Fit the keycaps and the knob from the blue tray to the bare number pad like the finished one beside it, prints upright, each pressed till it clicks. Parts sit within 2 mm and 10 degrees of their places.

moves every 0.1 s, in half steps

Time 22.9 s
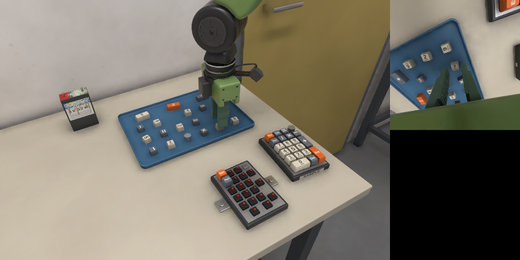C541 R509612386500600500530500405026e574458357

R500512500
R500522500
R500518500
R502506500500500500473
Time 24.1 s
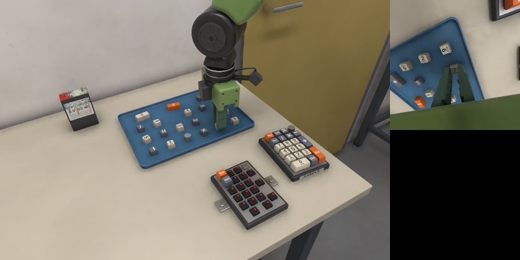C541 R509614386500600500530500405014e573459358

R502472488500486500500
R502466472500472500500
R502466451500454500500
R503470435498438500500
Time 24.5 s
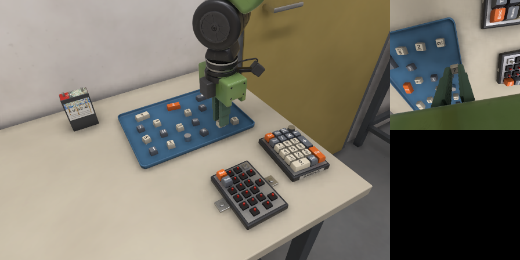C541 R509608380500600501549501413014e577455353

R503482425498428500500
R503494423500424500500
R504500421500424500500
R504498421500424500500
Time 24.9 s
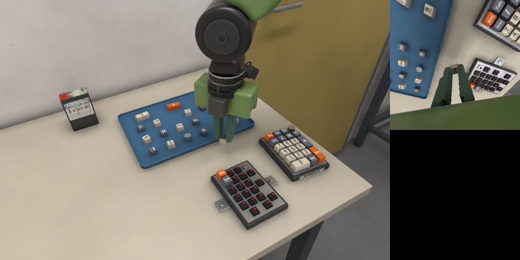C541 R510605362500600500591501458014e578452343

R504500421500422500500
R504502421498422498500
R504502421498424498500
R503504425500426500500
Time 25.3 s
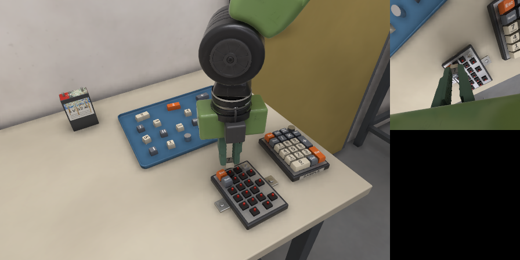C541 R510606347500600500600500508014e578450333

R502506437500438502500
R501508453498454500500
R501508474498474500500
R501506486500486500500
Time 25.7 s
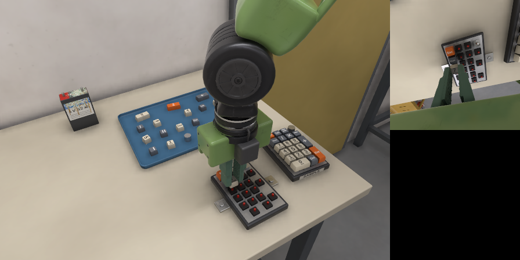C541 R511607336500600500590500544014e578450327

hold
R500502498
hold
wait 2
R500508500
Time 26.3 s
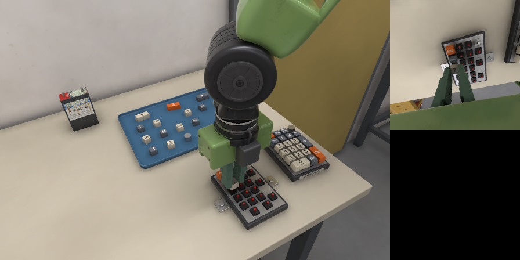C541 R511608335500600500589500545014e577450327

R500514500
R500516500
R500514500
R500514500
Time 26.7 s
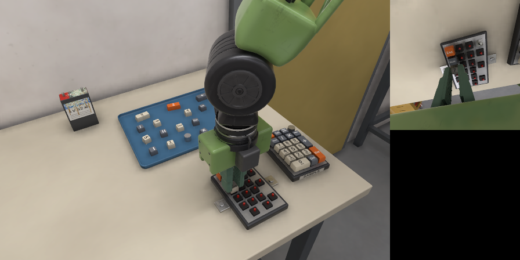C541 R511611335500600500589500545014e575452327

R500514500
R500520502
R500524502
R500524500
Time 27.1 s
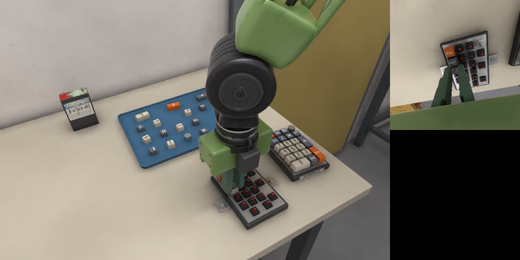C541 R511611335499600500589500545014e574452327

hold
hold
R500512502
R500502502500502498510
R500500502500502500508
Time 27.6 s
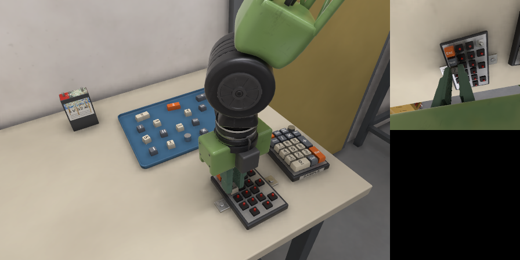C541 R511611335500600500590500544016e575452327

R498500502500500500500
R500498500
hold
R500490500
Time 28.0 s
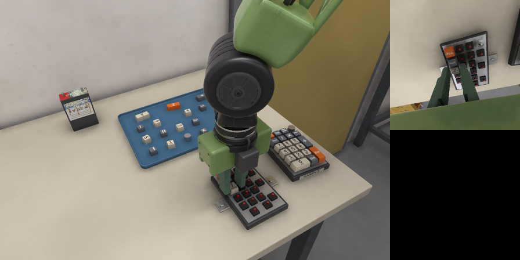C541 R511611335500600500590500544022e575452327

R500482502500500500504
R495480515
R489486536500502500500
R477494563500504500500
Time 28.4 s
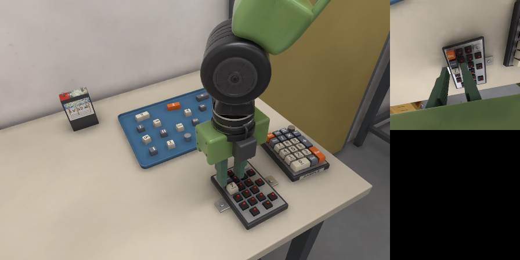C541 R509607339500600500590500544026e577451329

R471498584500506500500
R468502600500506500500
R467500604500506500500
R465500603500506500500
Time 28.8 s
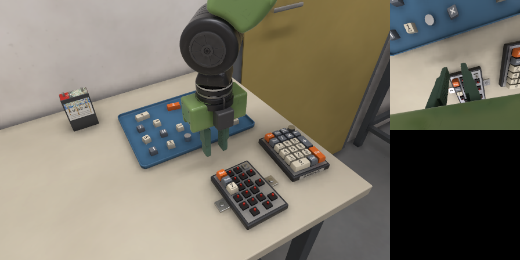C541 R503607359500600500592500540026e574454341

R465502603502506500500
R465500603502506500500
R465500603500506500500
R465504603500506502500
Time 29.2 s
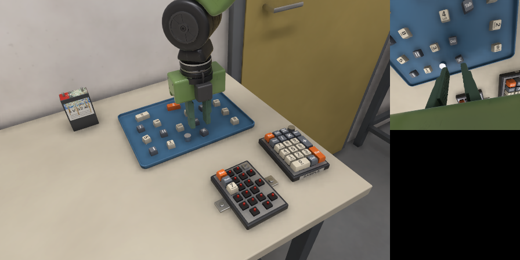C541 R495607382501600499593500536026e570460353

R466510599502506502500
R473516582502504500500
R480520559
R487516534502502500500
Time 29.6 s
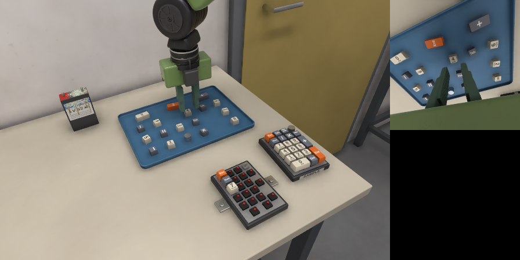C541 R490610400500600500594500533026e566467364

R495514517
R498508508
hold
hold
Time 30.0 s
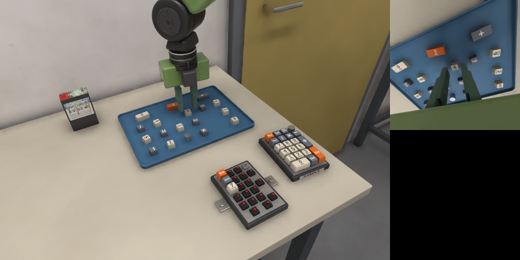C541 R489612402500600500595500532026e564469366

hold
hold
R500512500
R500522500
R498520500
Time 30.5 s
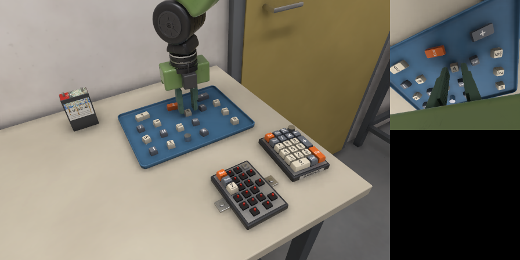C541 R489614402500600500595500532026e563470366

hold
hold
R500500502500502500474
hold
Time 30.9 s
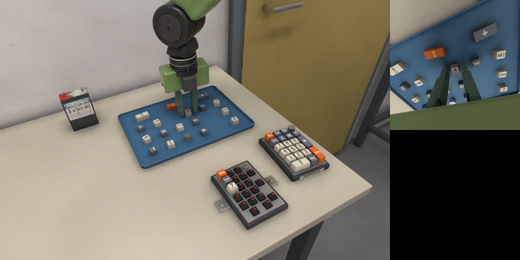C541 R489615402500600500595500532025e563471366

hold
hold
hold
hold
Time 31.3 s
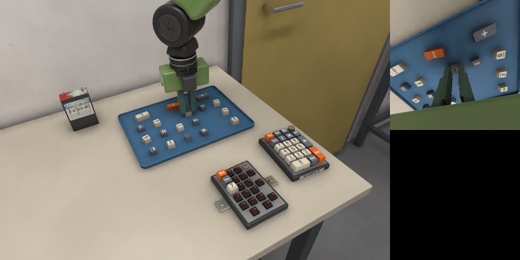C541 R489615402500600500595500531014e563471366

hold
R500492500
R501482496
R505472485500498500500
R513466468
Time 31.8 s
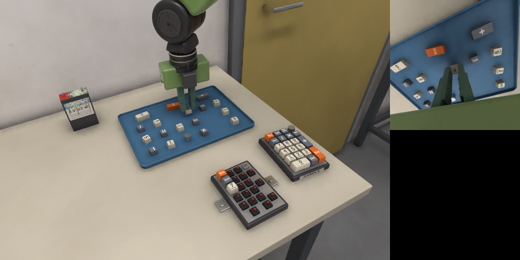C541 R489613401500600500595500532014e565468365

R520464443500496500500
R528468422498496500500
R530482410498494500500
R533494409500494500500
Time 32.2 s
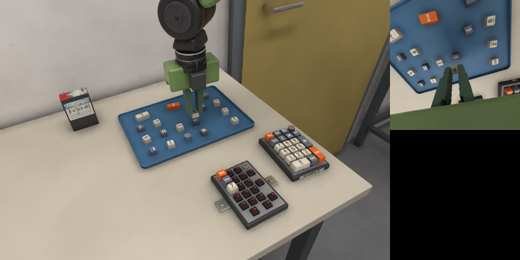C541 R494606388500600500594500534014e570460355

R531500404500494500500
R533500405
R533500407498496500500
R533500407498494498500
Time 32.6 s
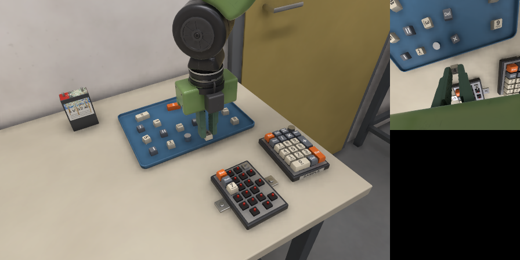C541 R501606365500600500592500538014e574455343

R531498406500494500500
R531500406500494500500
R533502407498494500500
R533504409498494500500
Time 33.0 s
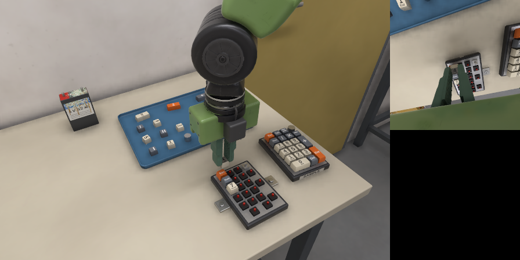C541 R508606345500600500590500543014e578450332

R525506425
R517508444500498498500
R511508467
R505506483
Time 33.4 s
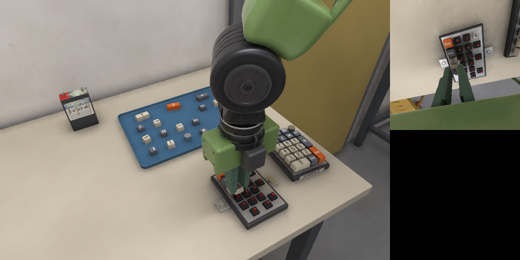C541 R512607332500600501590500544014e578449324

hold
R500500498
hold
hold
hold
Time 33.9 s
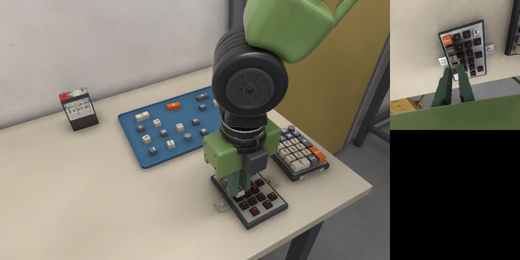C541 R513608331500600500590500544014e578449324

R500508502
R500514502
R500516502
R500514500
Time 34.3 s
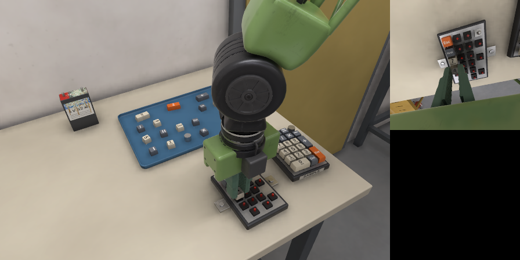C541 R513610331500600500590500544014e577450324

R500516500
R500518500
R500520500
R500526500
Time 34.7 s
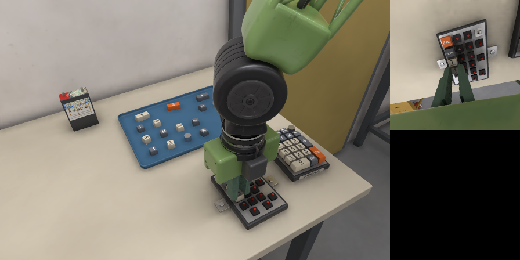C541 R513611331500600501590500544014e575451324

hold
hold
hold
R500532500
R500536500
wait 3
R500540500
R500544500
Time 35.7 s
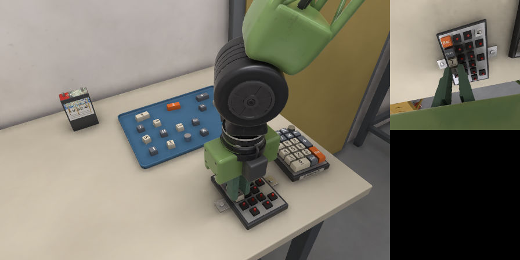C541 R513611331500600502590500544014e575451324

R500546500
hold
hold
R500522500
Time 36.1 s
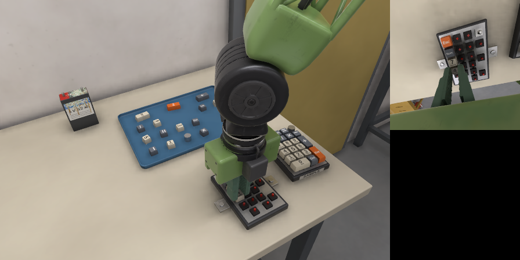C541 R513611331499600501590500544014e575451324

R500504500498500498510
R500500500498500500507
hold
R500498500
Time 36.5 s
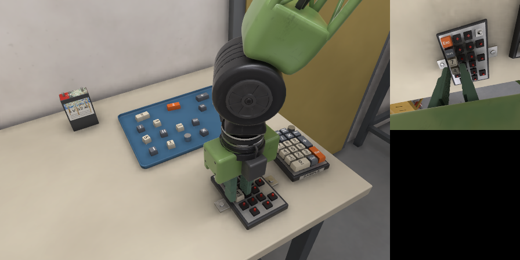C541 R513611331500600500590500544021e576451325

hold
R500490500
R498484502500500500505
R489482512
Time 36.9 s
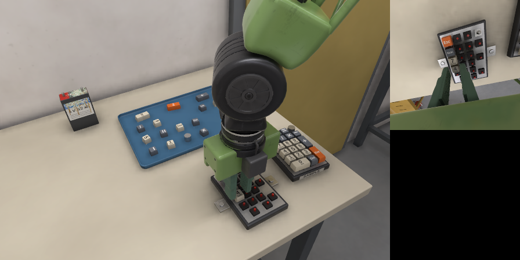C541 R513609331500600500590500545024e577450324

R478488526500502500500
R462494545500504500500
R449498561500506500500
R439502571500506500500
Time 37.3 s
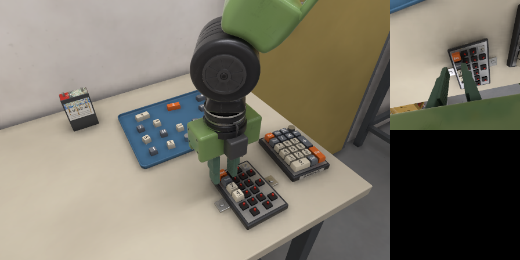C541 R505607341500600500591500542026e575452330

R436502575500506500500
R436502575500506500500
R438502575500506500500
R438504575502506502500
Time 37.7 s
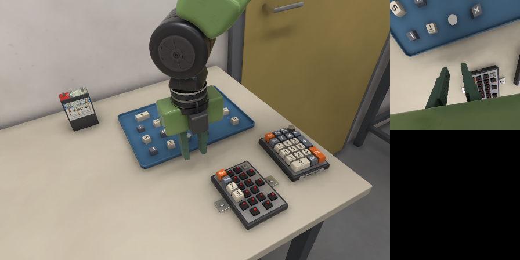C541 R491607357501600499592500538026e567459339

R438510573502506502500
R449516559500506500500
R463520544500504500500
R478518526
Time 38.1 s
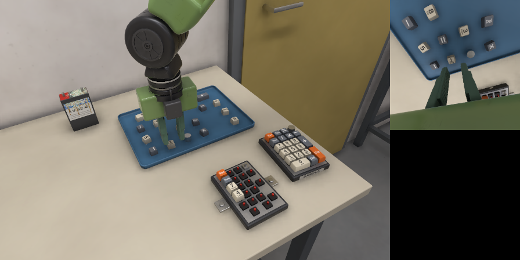C541 R481610370501600499594500534026e560466347

R489514514
hold
R498504502
hold
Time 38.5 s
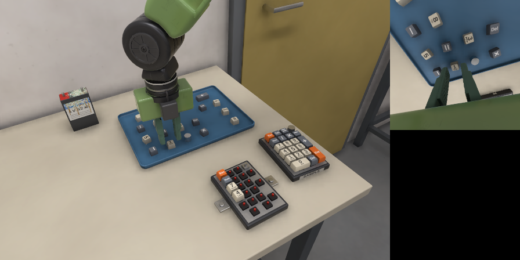C541 R479612372500600500594500534026e558468348

hold
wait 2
R500512500
R500522500500502500500
R498518500
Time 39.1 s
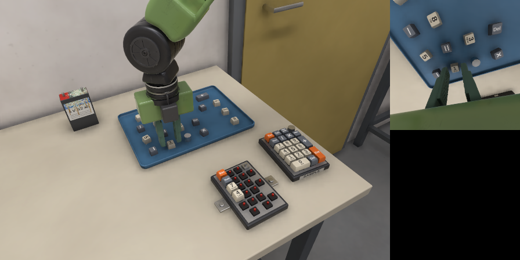C541 R479614372500600500594500534026e557469348

R500506500
hold
R500502500500500500474
hold
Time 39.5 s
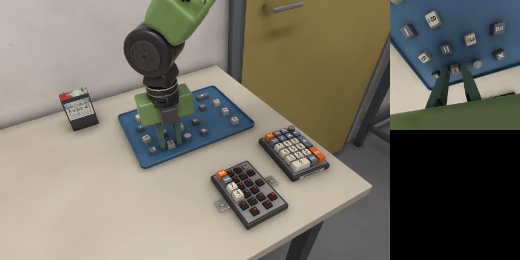C541 R479615372500600500594500533025e557470349

hold
hold
hold
hold
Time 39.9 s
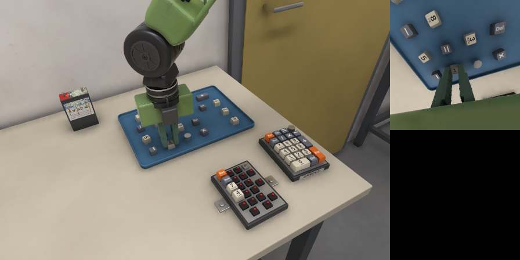C541 R479615372500600500594500533014e557470349

R500494500
R500486500
R507478493500498500500
R516470481
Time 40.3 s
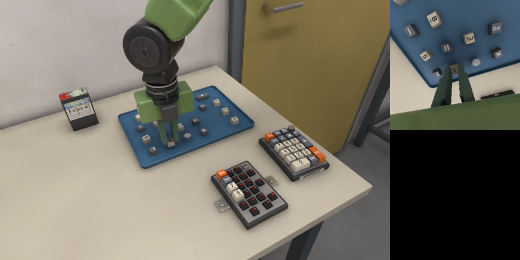C541 R479613371500600500594500534014e558468348

R533464460500498500500
R549466438500496500500
R560474424500494500500
R566488417500492498500
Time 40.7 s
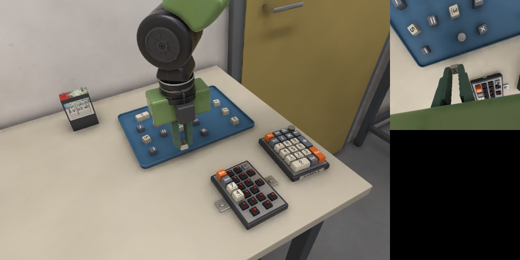C541 R489606359499600500593501537014e567459340

R567498418500492498500
R567500418500494500500
R567500418498494500500
R568502416498494500500
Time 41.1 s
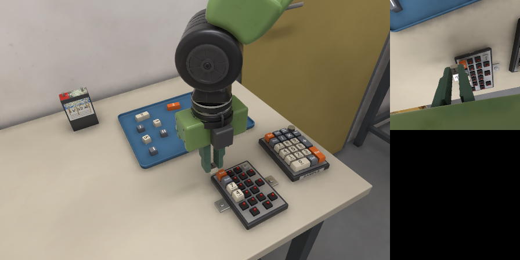C541 R502605343499600501591500541014e575452330

R560504424498494500500
R548506442
R532510464500498498500
R516508479500498498500
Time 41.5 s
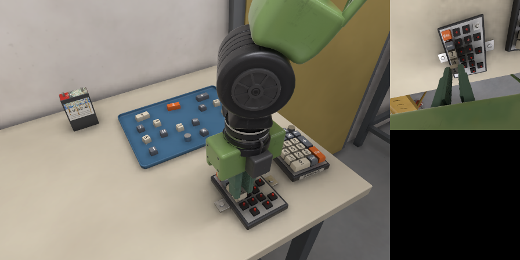C541 R514607328500600500590500544014e580448322

R508504489
hold
hold
hold
hold
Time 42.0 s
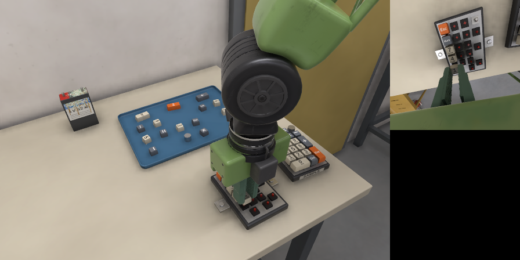C541 R515607327500600500589500545014e580448322

hold
R498508500
R498516500
R500518502
R500514500
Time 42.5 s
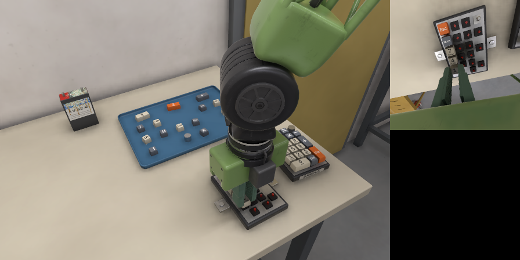C541 R515610327500600500589500545014e577450322

R500516500
R500518500
R500522500
R500530500
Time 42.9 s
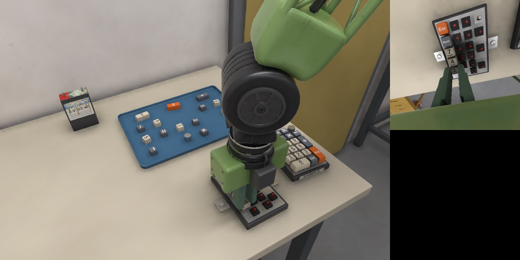C541 R515611327500600500589500545014e576450322

R500538502
R500544500
hold
hold
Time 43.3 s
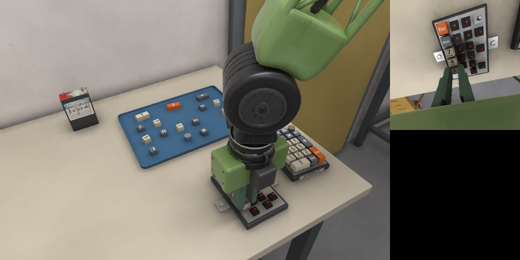C541 R515611327499600500589501545014e576450322

hold
R500522500
R500504500500500498510
R500500500500500500508
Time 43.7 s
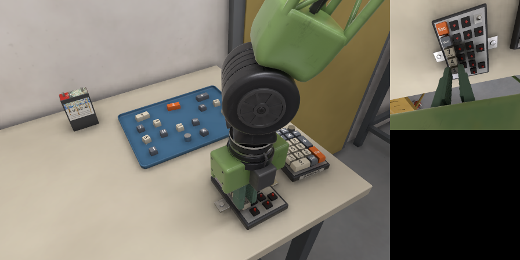C541 R515611327500600500589500545015e577450322

hold
hold
R500498500
R500490500
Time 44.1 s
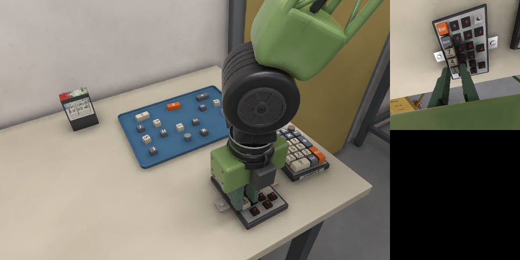C541 R515611327500600500589500545022e577450322

R498482502500502500504
R489482514500512500500
R478486530500526500500
R461492551500546500500
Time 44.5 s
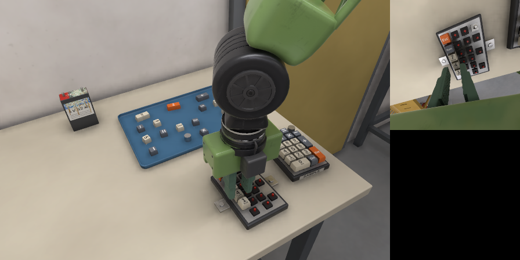C541 R512607331500600500595500532024e578449323

R447498569500562500500
R439502582500570500500
R438502585500572500500
R438500585500574500500
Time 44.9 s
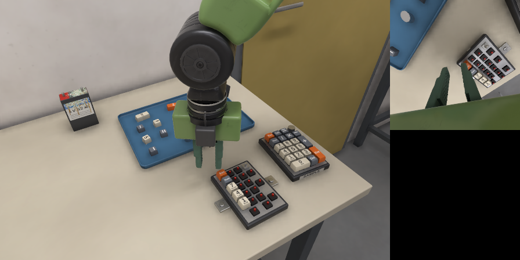C541 R499607349500600500598500480026e572454333

R436502585500576500500
R434500585502576502500
R436502585502574502500
R436506585500574500500
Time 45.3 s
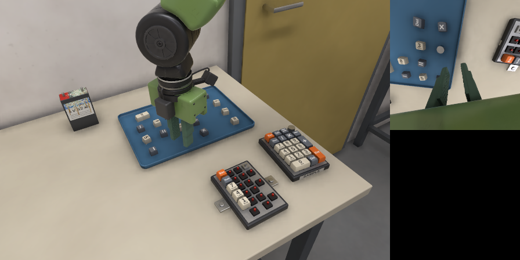C541 R486607365500600500576500435026e565462344

R439510582500572500500
R450516567502560500500
R462518549502544502500
R476518530502526502500
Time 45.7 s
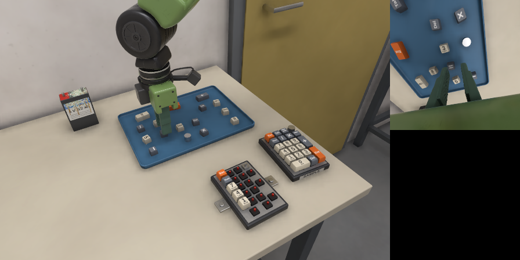C541 R475611381500600500538500408026e558470352

R489514514500514500500
R495508503
R500504502
hold
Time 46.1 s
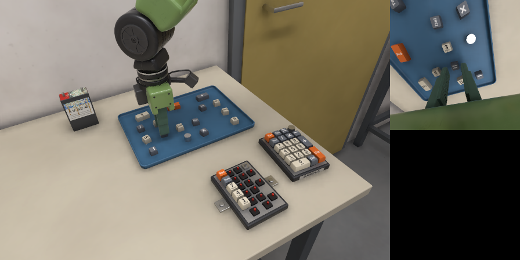C541 R474612382500600500534500406026e556472354

hold
hold
hold
R500512500
R500522500500502500500
